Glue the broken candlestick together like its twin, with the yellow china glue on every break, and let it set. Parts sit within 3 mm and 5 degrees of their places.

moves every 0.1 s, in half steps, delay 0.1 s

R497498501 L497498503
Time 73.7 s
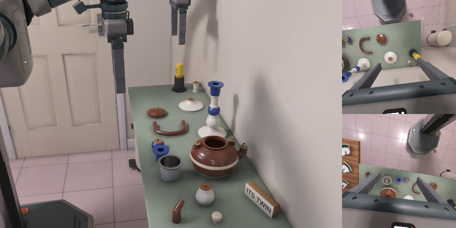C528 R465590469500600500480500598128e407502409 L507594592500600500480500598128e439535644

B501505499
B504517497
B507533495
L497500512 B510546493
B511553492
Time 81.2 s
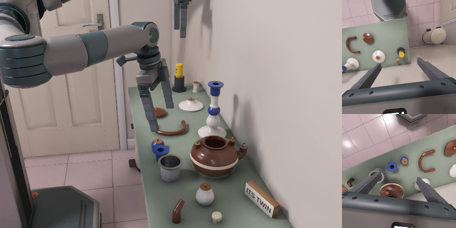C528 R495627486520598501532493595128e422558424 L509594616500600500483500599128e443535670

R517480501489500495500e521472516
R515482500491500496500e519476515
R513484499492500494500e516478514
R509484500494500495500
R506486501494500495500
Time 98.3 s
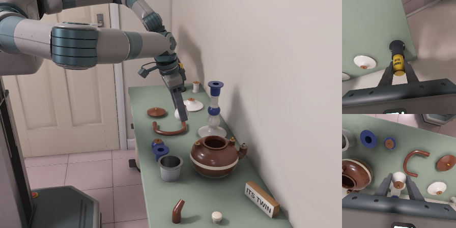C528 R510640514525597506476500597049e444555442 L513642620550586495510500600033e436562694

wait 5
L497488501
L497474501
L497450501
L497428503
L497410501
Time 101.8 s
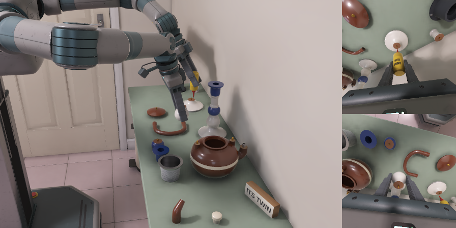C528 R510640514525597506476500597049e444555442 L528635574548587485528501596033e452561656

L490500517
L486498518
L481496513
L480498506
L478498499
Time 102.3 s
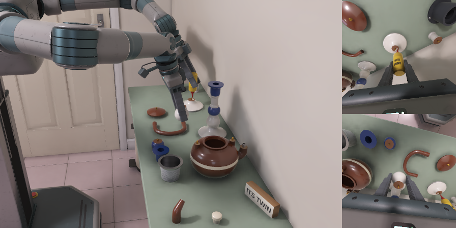C528 R510640514525597506476500597049e444555442 L527637577548586485528501596033e451562659

L479498493
L483496488
L489496484
L497498483
L503498484
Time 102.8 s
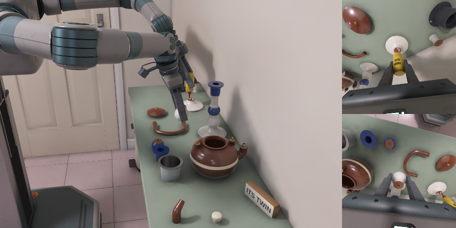C528 R510640514525597506476500597049e444555442 L523637576548586485528501596033e451561659

L510498487
L515496491
L516496498
L515496507
L511498514
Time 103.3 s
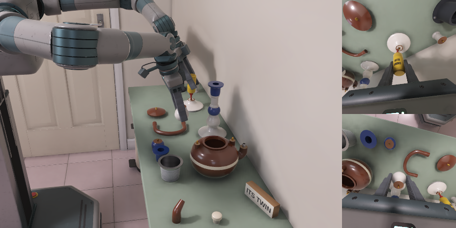C528 R510640514525597506476500597049e444555442 L526637573548587485528501596033e452562656

L508494517
L504482515
R498496505 L500464511
R500492520 L488444517
R504488541500498500500 L474434528
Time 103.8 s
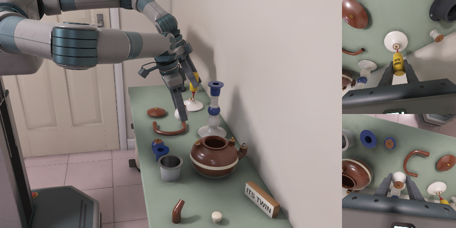C528 R510640514525597506476500597049e444555442 L528635575548587485528501596033e451561657

R511482577500496500500 L451440555502502501500
R517476613500492500500 L431454581502504501500e469460589
R522474637500490500500 L414472600e457468610
R523474648500488500500 L407486610500504500500e449478620
R525476651501488498500 L402498612502504501500
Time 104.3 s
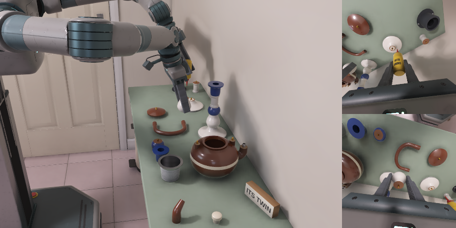C528 R513637528525597507473500596049e453553453 L519625585548586485530500595033e447553670

R525476651501488498500 L403504610502504501500
R525480651503488499500 L409508602502504501500
R523488650503488499500e554498634 L415510593501504503500
R523500644503490499500 L434510574
R521512630501492498500 L452506553
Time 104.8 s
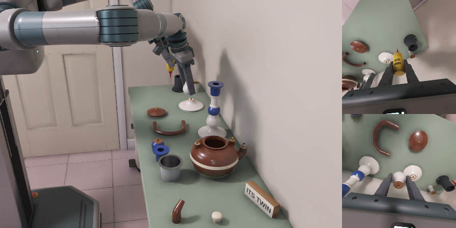C528 R519633558524597509466500594049e466552476 L502625606548586484532499595033e435552693

R515522594501494498500 L472504529
R509526559
R502520525
hold
R497502501
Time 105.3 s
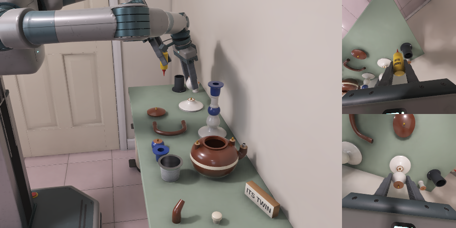C528 R522638576524597510462500592049e471554493 L496627613547587484533500594033e430552700

R497498501500500500500
hold
hold
hold
hold
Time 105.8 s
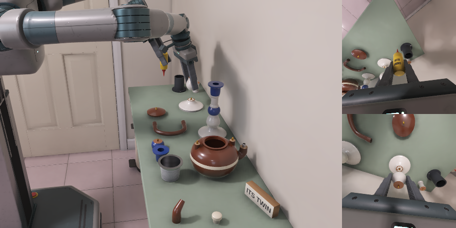C528 R522638576524597510462499592049e471554493 L496627613547587484533500594033e430552700

R497498497
R498498495 L497498497
hold
hold
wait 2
R496512500
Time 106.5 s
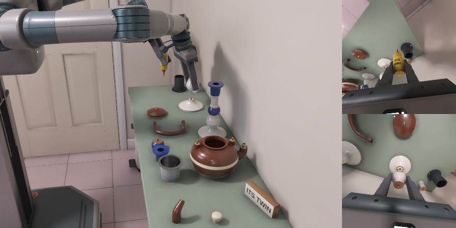C528 R522638576524597510462499592049e471555493 L496627612547587484533499594033e430552700

R495526502
R495544502
R495550502
R496546500
R496536500
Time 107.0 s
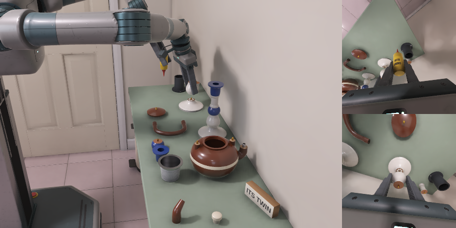C528 R522644576524597510462499592049e472558494 L496627612547587484533500594033e430552700

R496526500
R498520499
R498512499
hold
hold
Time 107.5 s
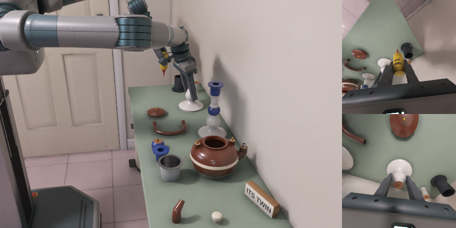C528 R522650576524597510462499592049e472561494 L496627612547587484533500594033e430552700

R498500499500500500519
hold
R498500499
hold
hold
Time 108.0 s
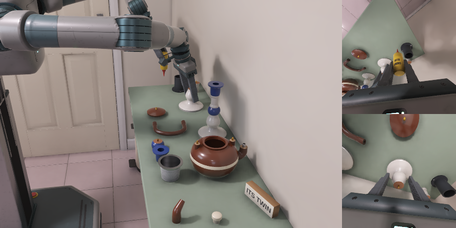C528 R522651576524597510462500592068e472562494 L496627612547587484533500594033e430552700

hold
R498494499
R498478499
R498458499
R497432501
R496412498
R496404494e494444495
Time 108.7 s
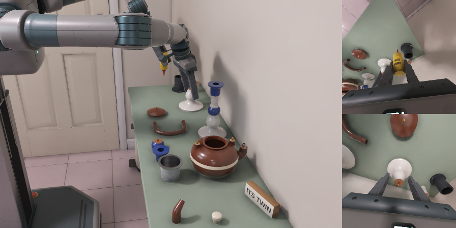C528 R522646576524597510462500592068e472559494 L496627612547587484533500594033e430552700

R490412483500504500517e492448488
R482430457498512499500
R471450428499524497500
R465470408497536497500
R462486398498544495500 L499496497
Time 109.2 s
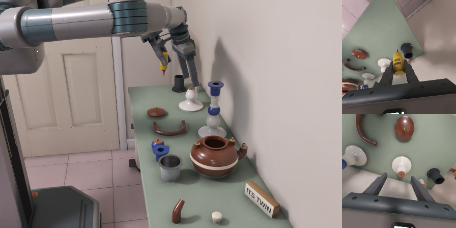C528 R520631571525596509466500594085e469549488 L496627613547587484533500594033e430552700

R461496397498548495500 L509490484
R461504397499550493500 L523482469501502498500
R459508396498550495500 L546472442501504498500
R459510396496550494500e474500440 L566462416501508498500
R461512397496550494500e474500445 L581454396498510499500
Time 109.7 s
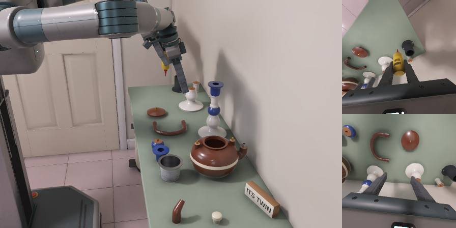C528 R512630552530595499497502600085e464547473 L499625609547587484534499594033e433551696

R460514399496550494500e473500447 L588452386498512499500
R458516398498550495500 L589454384498512499500
R458518398499550493500 L589460384499512497500
R457518400499550493500 L584474391499510497500
R457520400496550494500 L576490403499510497500
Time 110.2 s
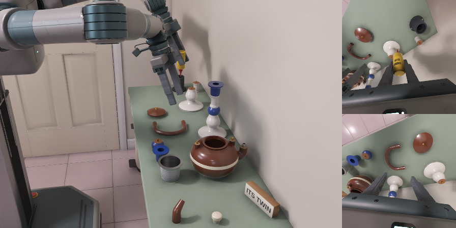C528 R505633531532594487531502595085e458547462 L516617587545587480541500591033e444548675

R458522402496550494500 L556510429
R458526402496550494500 L535520456
R457530404496550494500e470518454 L515520481
R457532404496550494500 Le503506488
R458538409498546495500
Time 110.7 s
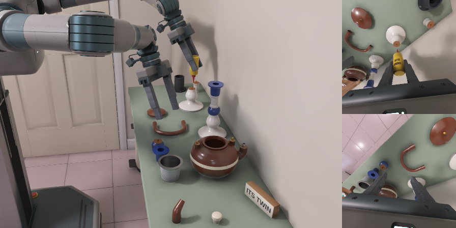C528 R498637513530592476558502581085e451551451 L527618573545587478545500590033e450552659

R460544412498540495500
R468546433497526497500
R480540456499516497500
R489526480
hold
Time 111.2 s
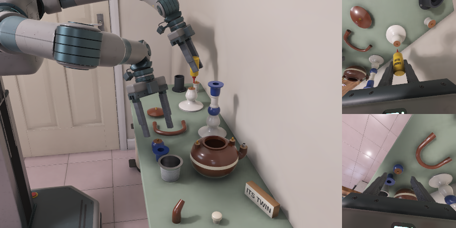C528 R490647496526591467579500562085e445556443 L527619573545586478545500589033e450551659

hold
hold
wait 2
R497498501
R497498503 L496498505
hold
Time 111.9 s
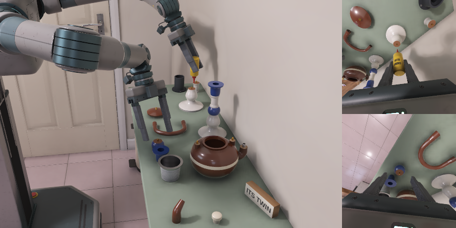C528 R490648495525591467579500561085e445557442 L527619573545586478545500590033e450551659

hold
R498498504 L498496504
hold
hold
hold
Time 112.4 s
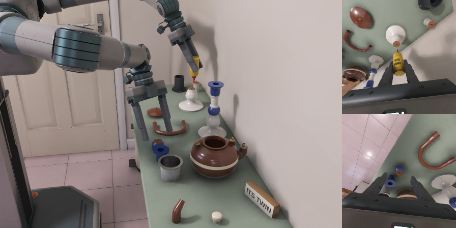C528 R490648495525591467579500561085e445557443 L527619573545586478545500590033e450551659

hold
R496510500 L496510500
R496526500 L494522499
R496542500 L494532499
R497550501 L497528501
R497546501 L499518508
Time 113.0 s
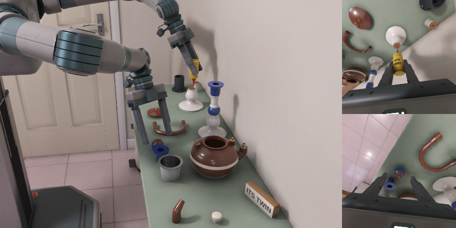C528 R490653495525591467579500561085e446559443 L527622573545586478545500590033e450553659

R497536503 L498508514
R497520503 L494502519
R497508503500500500460 L489498519
R497502501500500500460 L483498514
R497498501500500500460 L478498510
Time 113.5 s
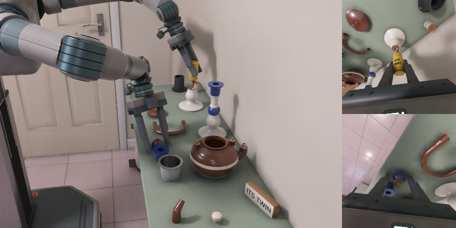C528 R490659495525591467579500561052e447563444 L527624576545586478545500590033e450554661

R498498499500500500460 L479498504
R498498499500500500490 L479498497
R497498501500500500490 L483498490
R497498501500500500490 L487498485
L493498482
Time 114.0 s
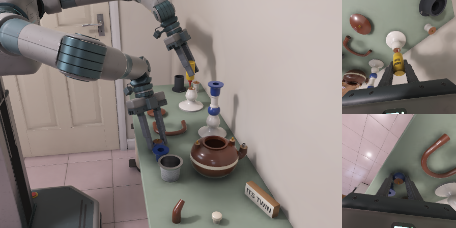C528 R490659495525591467579500561044e447563444 L523624575545586478545500590033e449553663

R499496502 L499498482
R499480502 L507496485
R499462506498498499500 L511498490
R508436526498492499500e510464513 L515496496
R517422551498484499500e522454529 L516496503
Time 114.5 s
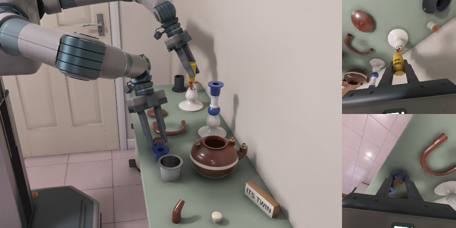C528 R490656495525591467579500561044e446562444 L524624572545587478545500590033e450554660

R528418578500472500500 L515496511
R536424595500462500500 L512494516
R542432606500454500500 L505482513
R542440611500450500500 L500464511
R543446615500450500500 L488444517
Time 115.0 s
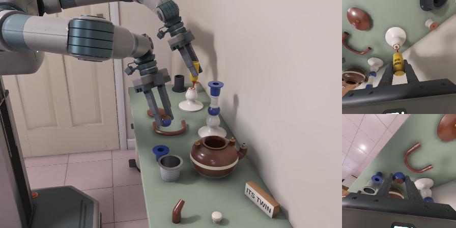C528 R497642511532591473564501577044e452554451 L527623574545586478545500590033e450554659

R542448617501448498500e536466566 L474434530500498500500
R543452620501448498500 L451440557500494500500
R544452623501448498500 L430452583500492500500
R544456623500448500500 L415472602500490500500
R544458623500448500500 L408486612499490502500
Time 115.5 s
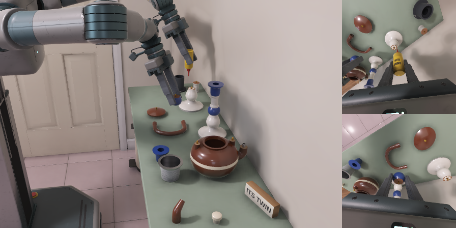C528 R506633533539591485534501594044e459547463 L520613582546586479542500591033e447547668

R544462623501448498500 L406498613499490502500
R544464623501448498500 L406504613501490503500
R542468622501450498500 L409508606501490503500
R542472622501450498500e527494576 L417510597501490503500e440500589
R540482621501456498500e526498579 L433510575e452500568
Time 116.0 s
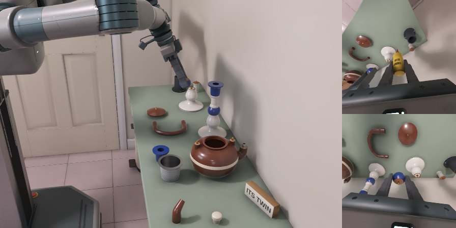C528 R515626557542591500500501600044e464544476 L503613604547586482536500593033e435545690

R539492614501462498500 L452508553
R529506587503474499500 L472504529
R520516557
hold
R503508508500498500500
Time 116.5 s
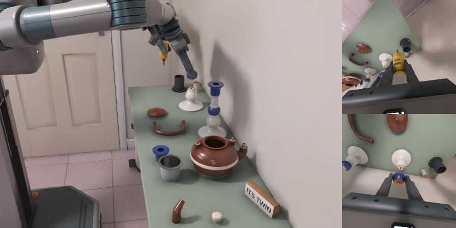C528 R522626575541591508479500598044e469545490 L496614613547587483533500594033e428544700

hold
hold
L497498501
hold
hold
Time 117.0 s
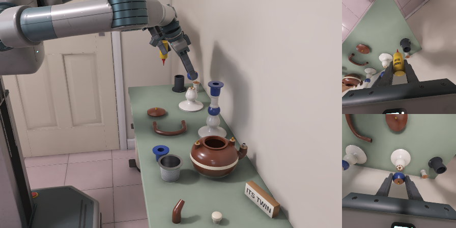C528 R522627576541591509478500598044e469546491 L496614613547587483533500594033e428544700

hold
hold
R497498497 L497498497
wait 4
R496510500
R495524502
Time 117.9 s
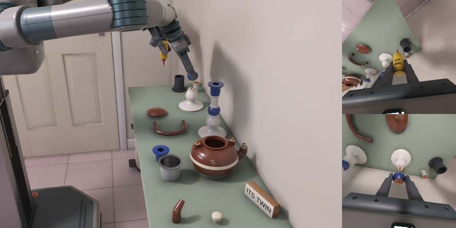C528 R522627576541591509478500598044e469546491 L496614613547587483533500594033e428544700

R495538502
R497544501
R498538499503500499500
R496530498
R496524498
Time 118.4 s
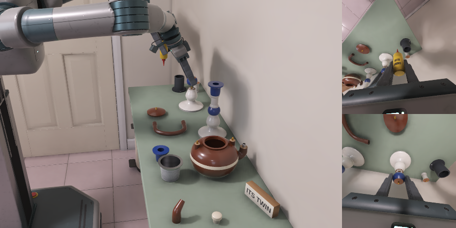C528 R522634576541591509478500598044e470550492 L496614613547587483533500594033e428544700

R496518498
R498512499
hold
hold
hold
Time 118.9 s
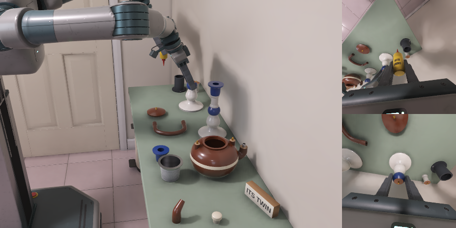C528 R522638576541591510478499598044e470552491 L496614613547587483533500594033e428544700

R497502501500500500519 L482494496
L461488494500502500500
R498500499 L425476486501508498500
R496494498 L396468482500512500500
R496478498 L378464478500514500500
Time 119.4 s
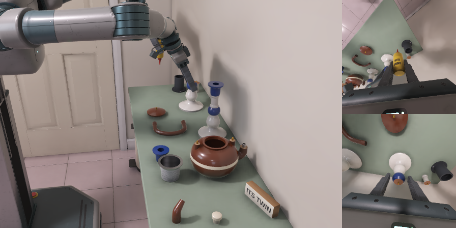C528 R522639576541591510478499598063e471553491 L490612612547586483535500594033e427543701

R496458498 L381464477500514500500e475470517
R498434499 L403472483
R499418502500500500508 L430480486
R502418516 L458488492499504502500
R506432536 L478494495
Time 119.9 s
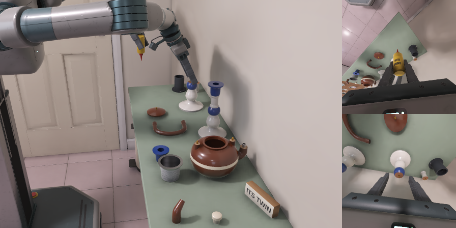C528 R522629576541591510478499598071e470548491 L470607608546586479542499591033e423538705

R513464569e510480575
R520494599498502499500e516500606
R524522618498504499500
R525542625
R525558625
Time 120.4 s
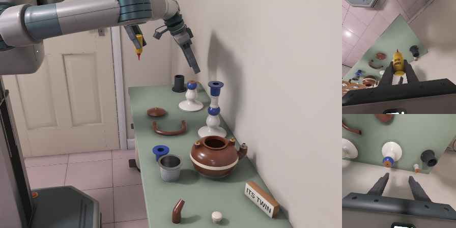C528 R526625592541591508479500598071e471545504 L469606608545586479542500591033e422538705

R524568618501502498500
R522578604501504498500
R517580584
R511570558
R505554533
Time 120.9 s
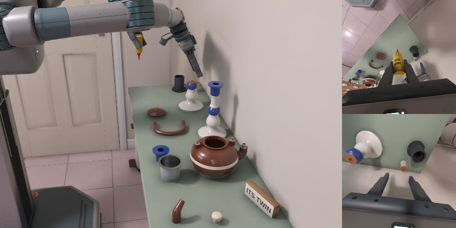C528 R530639613540591507482501598071e473556529 L469606608545586478542500591033e422538705

R501532512
hold
hold
hold
hold
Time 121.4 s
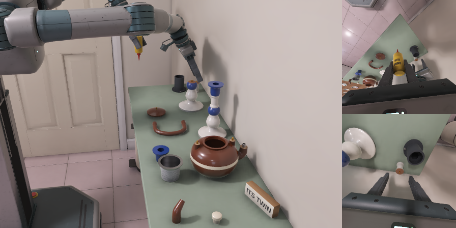C528 R531644616541591507482500598071e472561534 L469606608546586478543500591033e422538705

R498516499
R497536497
R497558497
R497568497
R499560497
R496548498
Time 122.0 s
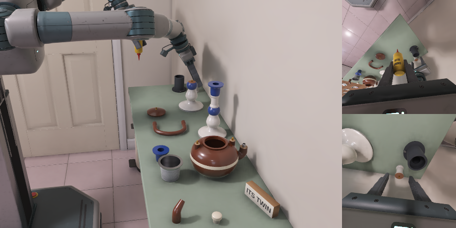C528 R531652616541591507482501598071e472566535 L469606608546586478542500591033e422538705

R499526497
hold
hold
hold
R497498497501500498460
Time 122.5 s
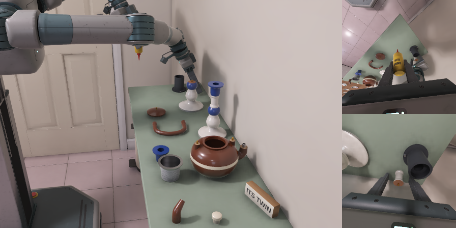C528 R531658616541591507482500598071e472570536 L469606608546586478543500591033e422538705

R497498497500500500460
R497498497500500500460
R498496499502500501465
hold
hold
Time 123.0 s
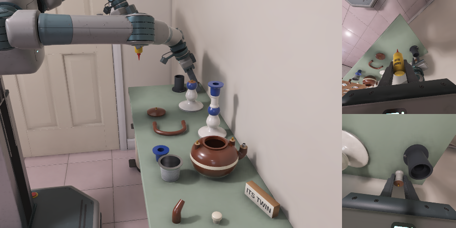C528 R531658616541591507482500598030e472570536 L469606608546586478543500591033e422538705

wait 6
R497494497
R497480497
R496460494
R494432480
R487408459500498500500
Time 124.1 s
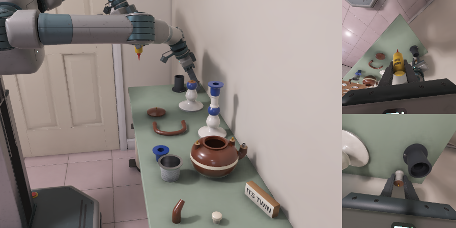C528 R531656616541591508482500598030e472568535 L469607608545586478543500591033e422538705

R483394435500496500500
R477390415500494500500
R472394400500492500500
R470402390499492502500 L500498496
R468410385499492502500e488432381 L511496490
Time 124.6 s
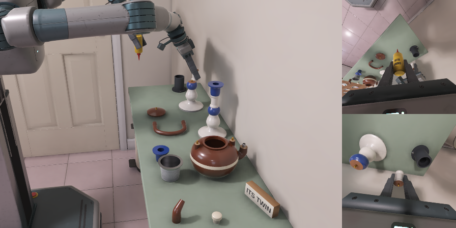C528 R529640607542590509480500598030e474555520 L469606608545586478543500590033e422538705

R468418381499492502500 L529496480
R466428375499492502500 L558492463
R464436370499492502500 L585490448
R464446366 L606490435
R463454363500494500500 L615490429e562500416
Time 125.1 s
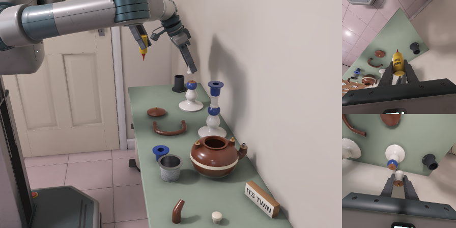C528 R522622582541591512473500596030e469543494 L476606604545587478543500590033e426538700

R462466360500492500500 L620490429501502498500
R460476359500492500500 L620490429
R460486359499492502500e437506367 L620492429
R461498362499492502500e432510373 L620496429
R464510370 L620502429
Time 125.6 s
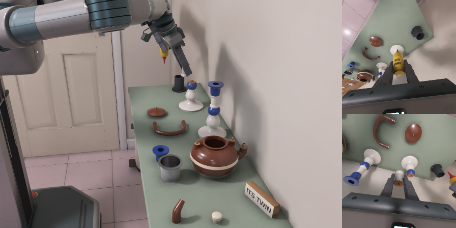C528 R515615555540590514469499595030e459541466 L499605590544587479543500590033e438538683

R467518382497496501500 L619506430501502498500
R473518409 L609516437
R479516438498498499500 L594526446
R487510466 L567532462
L540532479
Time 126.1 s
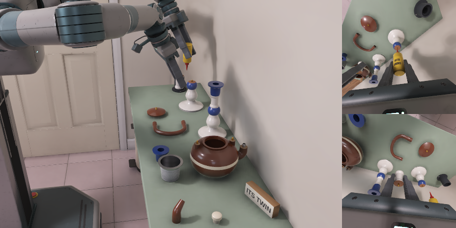C528 R509618533540591515466500594030e447545447 L522607576544587479544499590033e447543663

L518520493
L504510500499500497500
hold
hold
hold
